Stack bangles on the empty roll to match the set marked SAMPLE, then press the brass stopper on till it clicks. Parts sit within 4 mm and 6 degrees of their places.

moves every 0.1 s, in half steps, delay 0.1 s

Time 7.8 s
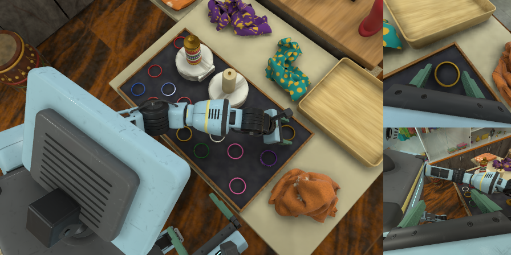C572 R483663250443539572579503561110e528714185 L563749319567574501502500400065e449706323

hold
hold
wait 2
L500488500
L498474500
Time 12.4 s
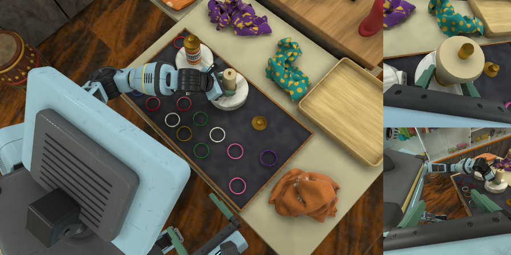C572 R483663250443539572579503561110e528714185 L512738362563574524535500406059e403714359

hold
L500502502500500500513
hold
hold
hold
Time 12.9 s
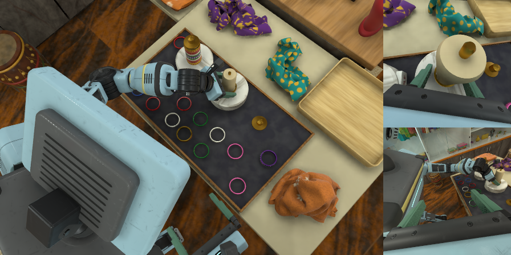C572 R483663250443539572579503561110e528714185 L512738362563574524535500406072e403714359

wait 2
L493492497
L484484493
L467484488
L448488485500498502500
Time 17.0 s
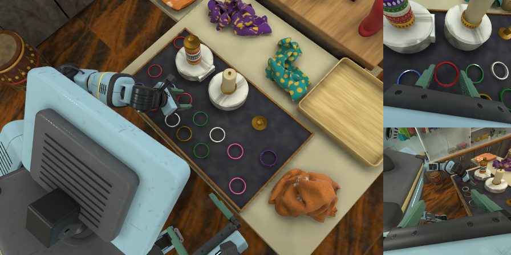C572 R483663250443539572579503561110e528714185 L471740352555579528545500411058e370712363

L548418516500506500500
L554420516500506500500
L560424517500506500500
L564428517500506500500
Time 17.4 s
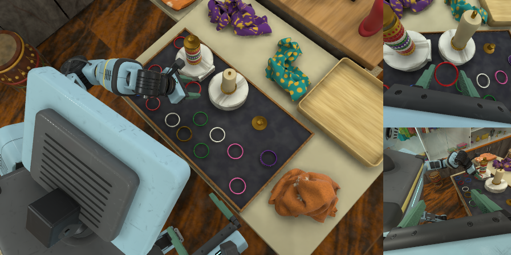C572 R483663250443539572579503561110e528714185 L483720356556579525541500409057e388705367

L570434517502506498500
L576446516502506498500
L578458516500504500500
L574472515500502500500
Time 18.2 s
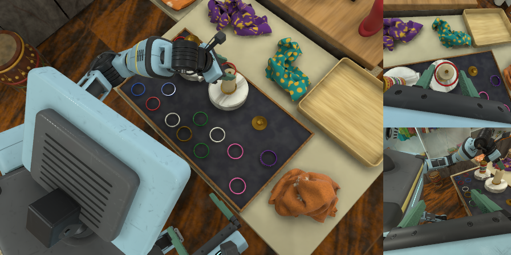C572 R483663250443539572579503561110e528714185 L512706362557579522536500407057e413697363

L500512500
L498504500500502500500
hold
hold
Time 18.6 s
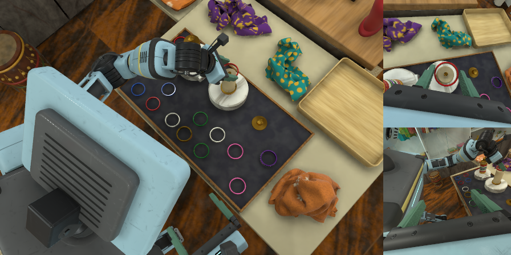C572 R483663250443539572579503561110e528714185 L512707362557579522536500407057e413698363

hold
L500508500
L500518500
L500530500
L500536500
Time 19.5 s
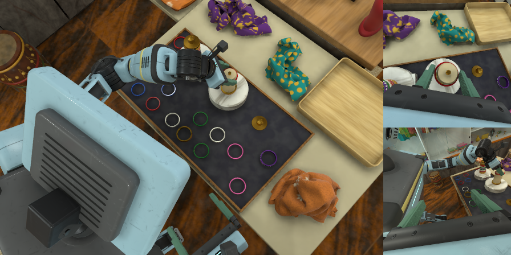C572 R483663250443539572579503561110e528714185 L512717362557579522535500407057e410703362

L500536500
L500536500
L500538502
L500536502
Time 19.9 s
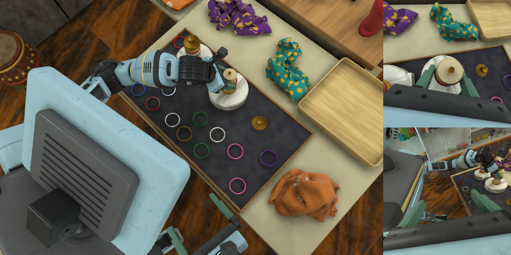C572 R483663250443539572579503561110e528714185 L512725362557579522535500407057e408706361

L500538500
L500536500
L500524500
L500512500500500500515
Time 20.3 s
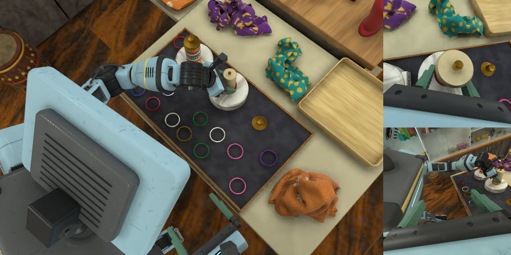C572 R483663250443539572579503561110e528714185 L512734362557579522536500407057e407710360

hold
hold
hold
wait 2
L493490497
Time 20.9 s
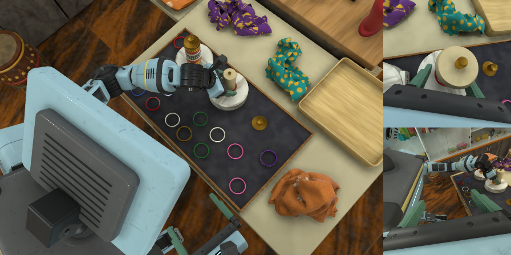C572 R483663250443539572579503561110e528714185 L512735362557579522536500407072e407711360

L483482495
L461482499
L440490505500498500500
L417500515500488500500
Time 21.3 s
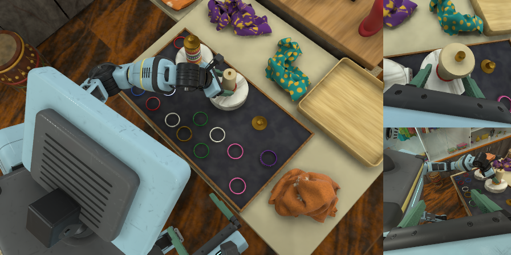C572 R483663250443539572579503561110e528714185 L506732362558579522536500407072e400710362

L402508522500480500500
L402510528500472500500
L406512532498466500500
L414512532498462500500
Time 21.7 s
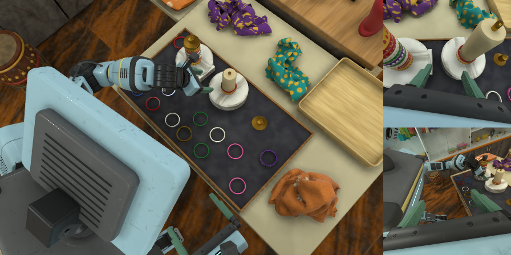C572 R483663250443539572579503561110e528714185 L488733366554579530548500412072e385710364

L421512533500462500500e444488504
L423510535500464500500
L423510535500464500500
L421512537500462502500
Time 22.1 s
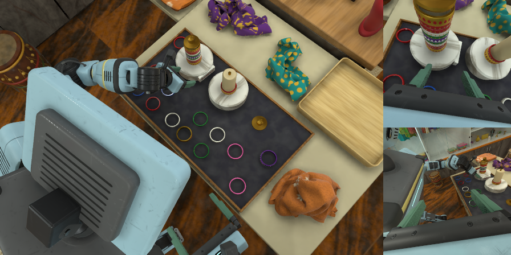C572 R483663250443539572579503561110e528714185 L469735374544578544571500429072e372708365

L420512539500464502500
L416512542498466500500
L415514544500468500500
L424516539500478500500
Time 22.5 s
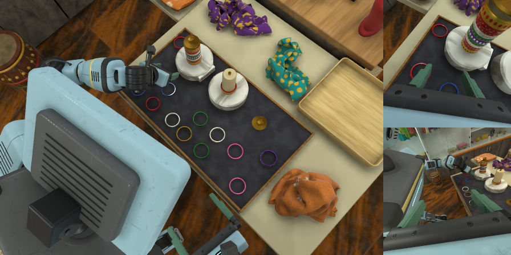C572 R483663250443539572579503561110e528714185 L451737382530579554587500451072e359704365

L440516529500488500500
L467516518500494500500
L487516508
L496510503
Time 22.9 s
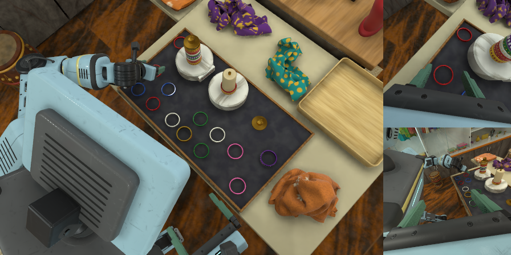C572 R483663250443539572579503561110e528714185 L438741389524579557592499462072e349696363

L498504500
hold
hold
hold
L500512498
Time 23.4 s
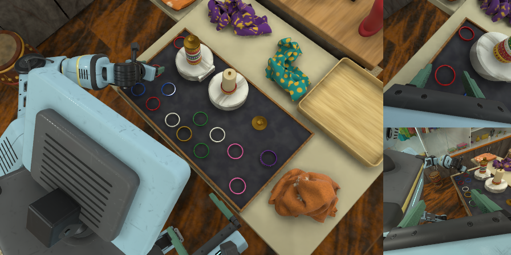C572 R483663250443539572579503561110e528714185 L438742389524579557592500462072e348696363

L500524498
L500528500
L500524500
L500520500
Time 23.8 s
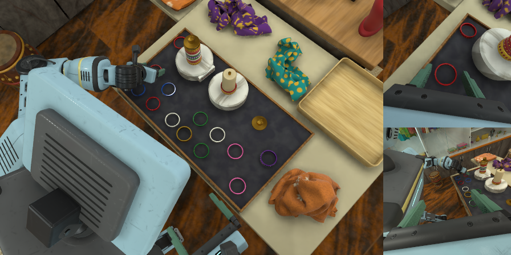C572 R483663250443539572579503561110e528714185 L438747389524579557592500462072e348698363

L500514500
hold
hold
L500500500500500500478
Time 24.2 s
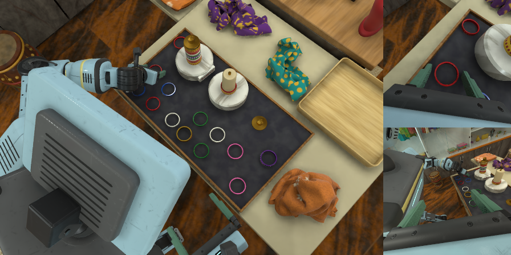C572 R483663250443539572579503561110e528714185 L438750389524579557592500462072e348699362

hold
hold
hold
hold
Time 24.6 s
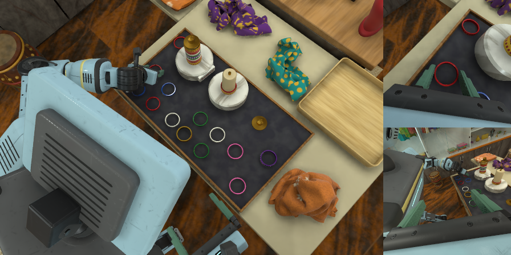C572 R483663250443539572579503561110e528714185 L438750389524579557592500462057e348699362

L500500500500500500491
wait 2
L500488500
L502474498
L513462494e512494508
L528456489500504500500e526504509
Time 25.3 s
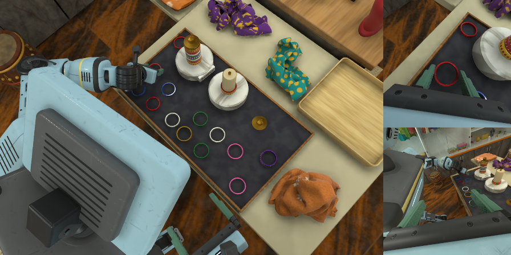C572 R483663250443539572579503561110e528714185 L439745389524579557592500462057e349698363

L549444481500512500500e540518509
L564438472500518500500e555520512
L573436468500524500500
L578438469500530502500
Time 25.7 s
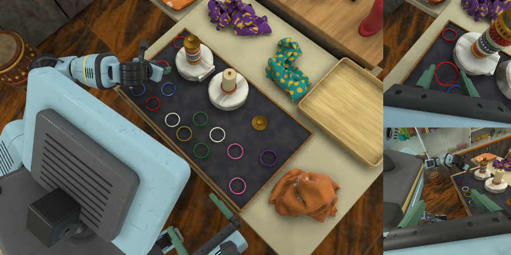C572 R483663250443539572579503561110e528714185 L450733384529579554588500453057e357701365

L582440469500532500500
L582444469500534500500
L582448469500536500500
L582450469500534500500
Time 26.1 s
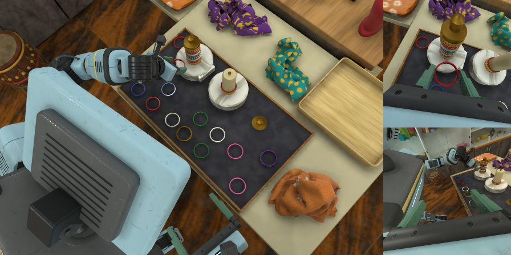C572 R483663250443539572579503561110e528714185 L470719376543579543571500429057e377703368

L582454469500534500500
L588456469500534498500
L590462469502532498500
L592466469502530500500
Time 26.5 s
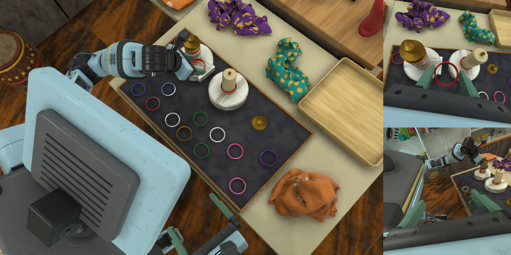C572 R483663250443539572579503561110e528714185 L489709369553579531551500414057e394701367

L592472471500526500500
L585480476500520498500
L570490481500512498500
L552500486
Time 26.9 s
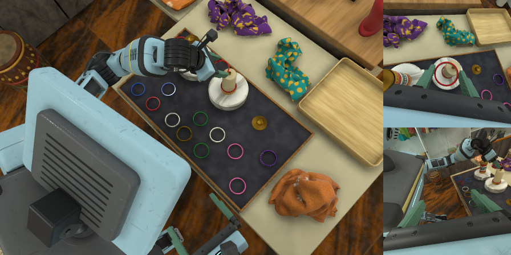C572 R483663250443539572579503561110e528714185 L506705364557579523537500407057e407699365

L529510493
L510516498
L500512500500500500500
hold
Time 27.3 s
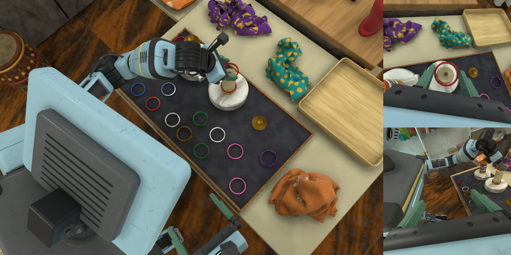C572 R483663250443539572579503561110e528714185 L512708362557579522536500407057e413699362

hold
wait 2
L498508502
L498520502
L500530500
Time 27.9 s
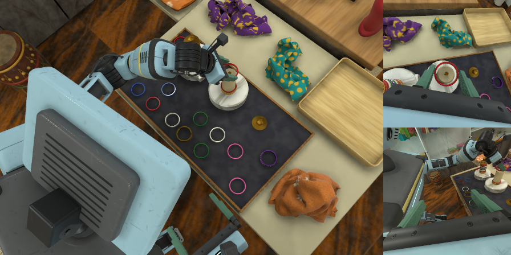C572 R483663250443539572579503561110e528714185 L512709362557579522536500407057e413699362

L502536500
L500540500
L498544500
L500540500
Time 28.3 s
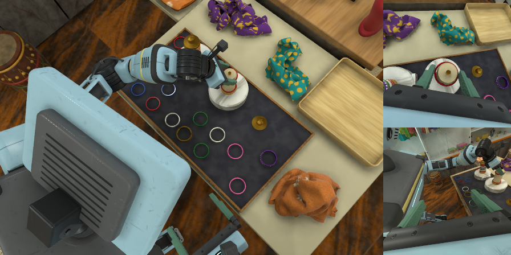C572 R483663250443539572579503561110e528714185 L512717362558579522536499407057e411703362

L500542502
L500540502
L500540500
L500540500
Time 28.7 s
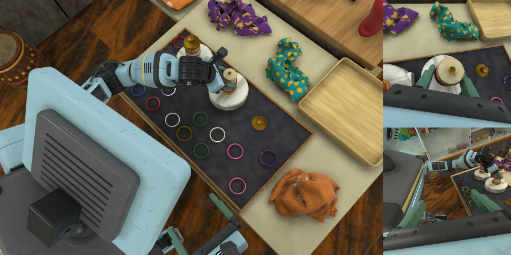C572 R483663250443539572579503561110e528714185 L512726362557579522536500407057e409707361

L500540502
L500526502
L500514502500500500516
hold
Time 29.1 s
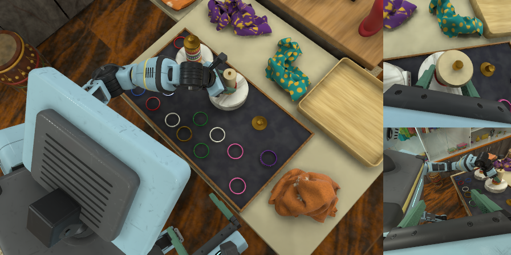C572 R483663250443539572579503561110e528714185 L512733362557579522536500407058e407710360

hold
hold
L500498498
hold
hold
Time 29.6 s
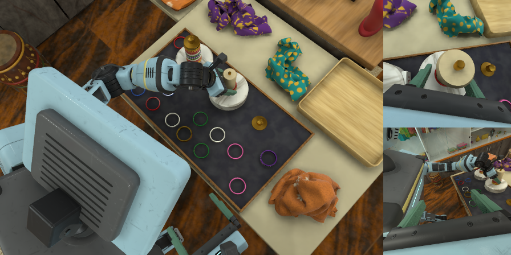C572 R483663250443539572579503561110e528714185 L512733362557579522536500407073e407711360

L493492497
L484484493
L467486486
L451494479500502500500
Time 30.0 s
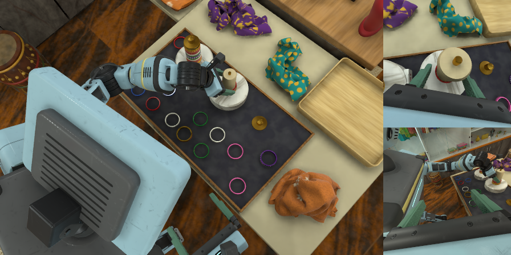C572 R483663250443539572579503561110e528714185 L508731361557579522536500407073e404710361

L437504469501514504500
L428514461501526506495
L430516462501532506500
L439516467499534508500
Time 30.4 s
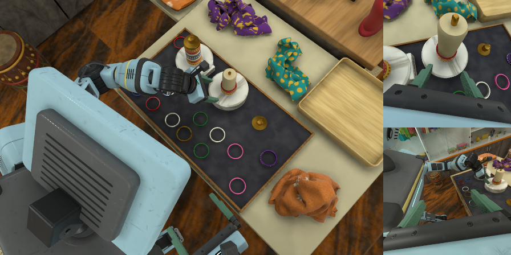C572 R483663250443539572579503561110e528714185 L493732353558580513520502402068e390711364

L446514469500534510500e448478514
L447514469499534508500e451480511
L448512471499534508500
L448512471499534508500
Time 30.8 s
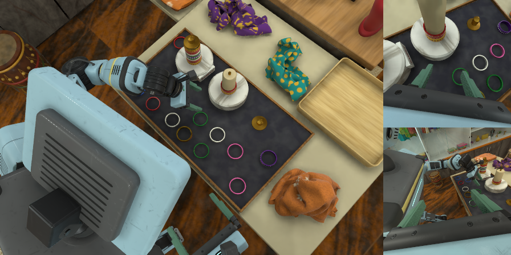C572 R483664250443539572579503561110e528714185 L482735347555584501498502400068e381708366

L448512471499534508500
L446514469499534508500
L439514467499534508500
L437514467499530508500
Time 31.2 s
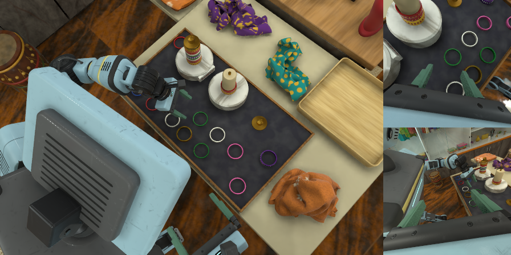C572 R483663250443539572579503561110e528714185 L468738339547587486469501405068e369704367

L442516470499522506500
L452518474501514504500
L471518485500508502500
L489516494
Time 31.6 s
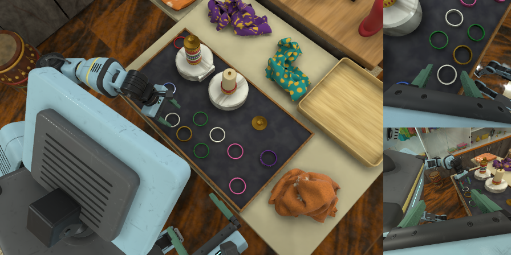C572 R483663250443539572579503561110e528714185 L458741334543588481458501409068e362701366

L498510498
hold
hold
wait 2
L500512500
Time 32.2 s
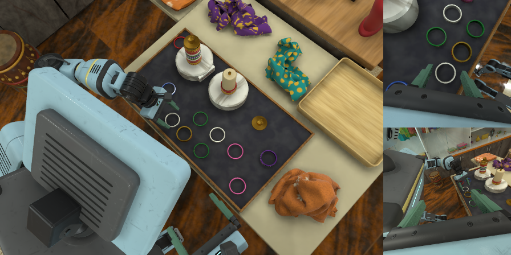C572 R483663250443539572579503561110e528714185 L458743334542588480457500410068e361701366

L502524500
L502526500
L500524500
L500518500
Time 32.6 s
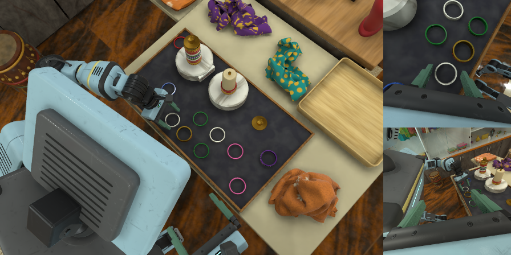C572 R483663250443539572579503561110e528714185 L458747334542588480457500410068e361703365

L500512500
hold
hold
L500500502500500500483
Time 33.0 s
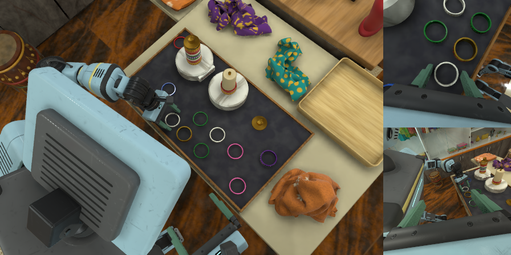C572 R483663250443539572579503561110e528714185 L458750334542588480457500410068e360704365

hold
L500500500
hold
hold
hold
